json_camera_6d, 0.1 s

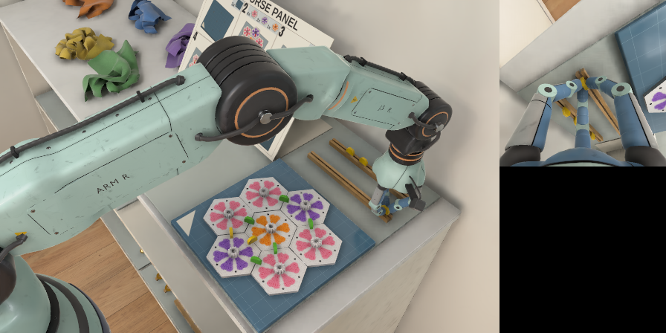R 279 80 933, 0 68 73, -92 -29 27, 4, tips 0 -9 146, 13 7 146, -6 3 145. Base. Camera 776, -1 -68 -73
{"arm": {"position": [0.279, 0.080, 0.933], "rotation": [-0.398, 0.674, -0.623, -0.917, -0.290, 0.273], "gripper": 0.004, "thumb": [0.000, -0.009, 0.146], "index": [0.013, 0.007, 0.146], "middle": [-0.006, 0.003, 0.145]}, "base": [0.000, 0.000, 0.000]}

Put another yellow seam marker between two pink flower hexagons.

{"arm": {"position": [0.274, 0.068, 0.917], "rotation": [-0.438, 0.660, -0.610, -0.899, -0.319, 0.300], "gripper": 0.000, "thumb": [0.000, -0.005, 0.144], "index": [0.007, 0.004, 0.143], "middle": [-0.001, 0.000, 0.142]}, "base": [0.000, 0.000, 0.000]}
